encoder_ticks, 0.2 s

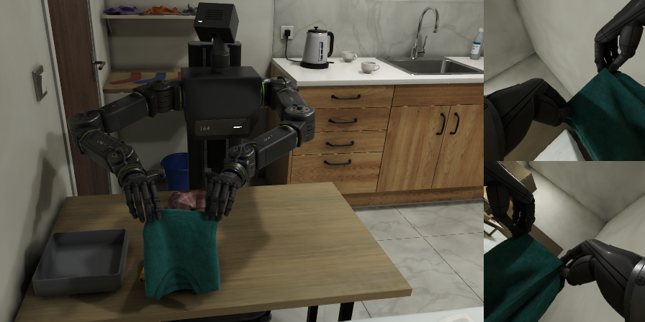R joints 80 50 -79 81 12 -17 71, 743 -236 999, 73 20 -65, 63 18 76, 0, tips 14 43 100, 21 51 107, 2 46 105, -11 40 102, -23 41 92. L joints 89 2 -94 54 1 -26 92, 754 -117 999, 68 -34 -65, -58 29 -76, 0, tips 14 -40 101, 13 -53 106, 2 -49 105, -11 -45 103, -23 -45 92. Torso joints 609. Base. Camera 1531 -202 1489, -89 17 -42, 18 98 2
2959,2612,1147,2975,2188,1858,2852,0,14,43,100,21,51,107,2,46,105,-11,40,102,-23,41,92,3063,2074,976,2666,2065,1757,3096,0,14,-40,101,13,-53,106,2,-49,105,-11,-45,103,-23,-45,92,609,0,0,2048

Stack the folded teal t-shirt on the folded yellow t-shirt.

2931,2610,1173,2973,2162,1863,2860,0,17,63,89,16,28,97,4,37,101,-11,40,102,-23,41,92,3046,2075,988,2665,2034,1757,3106,0,17,-60,89,16,-32,98,3,-42,101,-11,-45,103,-23,-45,92,609,0,0,2048
